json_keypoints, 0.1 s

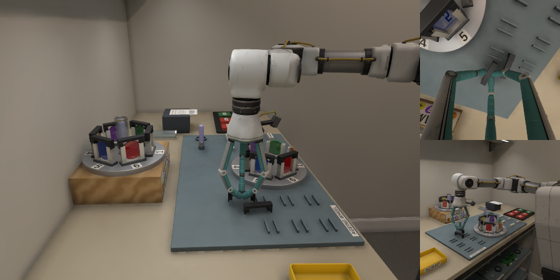R 593 -19 42, 0 0 -100, 10 100 0, 8, tips 0 -14 198, 6 7 197, -5 7 197. Base. Camera 679 570 414, -2 -93 -37, -100 2 0
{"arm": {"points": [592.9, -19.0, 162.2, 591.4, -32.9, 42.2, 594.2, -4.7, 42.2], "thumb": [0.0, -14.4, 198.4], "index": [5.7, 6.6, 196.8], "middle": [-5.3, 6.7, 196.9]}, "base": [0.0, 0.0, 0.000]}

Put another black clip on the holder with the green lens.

{"arm": {"points": [593.0, -18.7, 200.1, 591.8, -31.7, 80.1, 594.4, -5.5, 80.1], "thumb": [0.0, -10.9, 197.9], "index": [9.2, 5.0, 197.3], "middle": [-8.8, 5.2, 197.4]}, "base": [0.1, 0.0, 0.000]}
